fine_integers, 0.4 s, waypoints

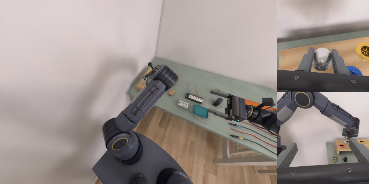R 463 -91 327, -15 99 -7, 99 15 8, 110. L 611 407 113, 7 70 -71, 100 -9 0, 36. Camera 34 46 721, 49 38 -78, 61 -79 0
46341,-9149,32732,-11020,-13827,-11234,11000,61142,40744,11330,-18537,-16902,-7708,3637

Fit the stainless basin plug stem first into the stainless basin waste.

46350,-9149,32730,-11019,-13837,-11240,11000,61119,40854,10401,-18498,-16821,-7698,0
